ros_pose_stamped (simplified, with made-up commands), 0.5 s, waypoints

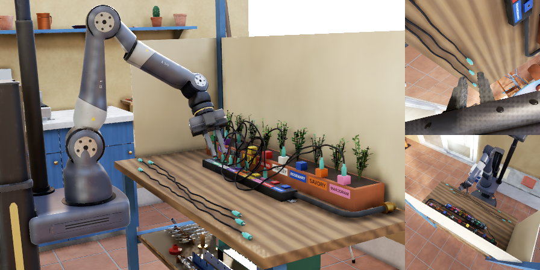R 419 -184 170, 8 -52 -85, 95 -23 22, 20. Base. Camera -290 -1505 505, 44 88 -19, 89 -45 -4
pose: {position: {x: 0.4190, y: -0.1838, z: 0.1698}, orientation: {x: 0.773, y: 0.573, z: -0.128, w: 0.239}}
gripper: {position: 0.0204}
base: {forward: 0.0000, left: 0.0000, turn_left: 0.000}

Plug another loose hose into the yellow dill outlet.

pose: {position: {x: 0.3825, y: -0.3091, z: 0.0613}, orientation: {x: 0.648, y: 0.663, z: -0.254, w: 0.276}}
